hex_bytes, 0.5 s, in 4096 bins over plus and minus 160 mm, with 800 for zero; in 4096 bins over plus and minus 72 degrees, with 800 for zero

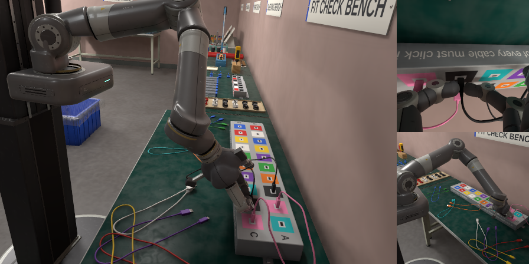R 160 461 653, 61 78 15, -3 -17 99, 6, tips 0 -18 158, 30 107 170, 0 11 159, -30 113 166. Base. Camera 1280, 2 39 92, 100 -6 0

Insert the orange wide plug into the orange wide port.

7C95AF3D07F881481ED928007F77EB8008327DB80081E7F78008157EC800800800
